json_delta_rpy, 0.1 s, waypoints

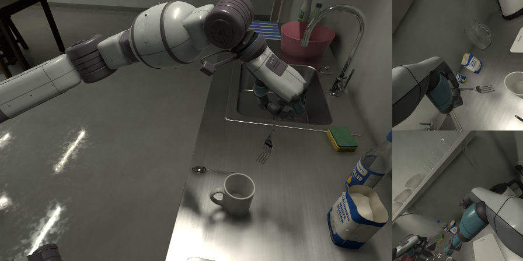R 449 -518 369, 88 40 -24, 42 -91 3, 119, tips 21 -14 152, 30 130 154, 6 130 155. L 861 -282 250, 33 1 -94, -31 95 -10, 0, tips 24 -44 133, 27 -68 136, 8 -54 88. Camera 427 -552 637, 41 60 -68, 82 -57 0

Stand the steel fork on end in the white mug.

{"right": {"position": {"x": 0.2, "y": -0.1, "z": -0.4}}, "left": {"position": {"x": -20.0, "y": -7.7, "z": 3.7}, "rotation": {"roll": 1.3, "pitch": -1.9, "yaw": -5.2}, "thumb": {"thumb_x": -0.2, "thumb_y": -1.5, "thumb_z": -0.6}, "index": {"index_x": 0.0, "index_y": 1.8, "index_z": -1.0}, "middle": {"middle_x": 0.0, "middle_y": -0.1, "middle_z": 0.3}}}
